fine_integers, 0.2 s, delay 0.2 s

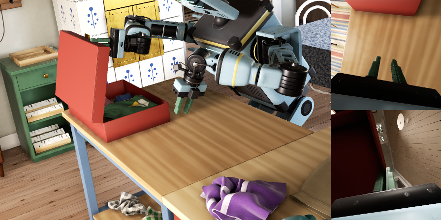R 701 -81 368, 97 -2 26, -26 0 97, 4. L 532 242 128, 24 -34 -91, -97 1 -26, 29. Base. Camera 1334 1637 791, -43 -82 -38, -86 50 -11
70087,-8088,36831,10218,10005,13095,415,53246,24151,12833,20783,-21852,6451,2877,0,0,0

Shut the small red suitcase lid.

67701,-8062,36201,9553,9466,13328,466,53218,24165,12815,20784,-21848,6446,2877,2,-1,0
